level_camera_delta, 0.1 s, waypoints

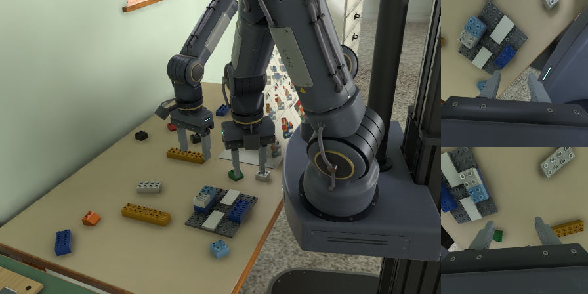R -105 526 919, 0 100 0, -77 0 64, 71. L 31 504 777, 0 100 0, 99 1 16, 48. Base. Camera 639, -4 49 87, 100 7 0

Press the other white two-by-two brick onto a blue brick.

R482491588501526500509 L522536584501448500500 B499500500
